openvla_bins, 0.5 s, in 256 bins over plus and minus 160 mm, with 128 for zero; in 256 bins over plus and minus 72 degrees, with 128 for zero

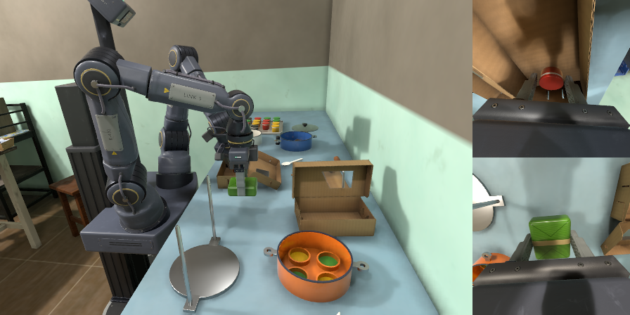R 18 76 758, 6 92 38, 12 -38 92, 66. L 3 36 1069, 24 69 68, -89 -12 44, 51. Base. Camera 457, -6 -92 -38

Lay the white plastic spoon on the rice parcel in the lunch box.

128 128 128 128 128 128 146 127 114 122 128 128 128 119 128 128 128
